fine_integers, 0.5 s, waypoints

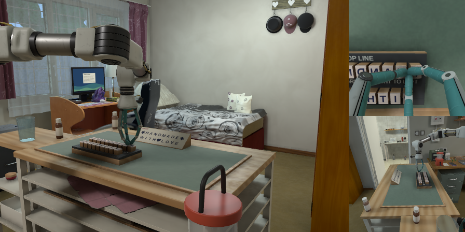R 250 -607 77, 1 0 -100, -96 -29 -1, 1, tips 0 -5 201, 7 4 199, -4 7 200. Base. Camera -964 -631 398, 98 -14 -17, -14 -99 0
25013,-60749,7742,-25171,18724,-78,115,0,-465,20072,708,369,19944,-438,704,20003,0,0,0

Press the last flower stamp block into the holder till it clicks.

23825,-61690,5607,-25191,18738,-60,122,0,-410,20059,741,435,19977,-308,683,19970,23,51,5
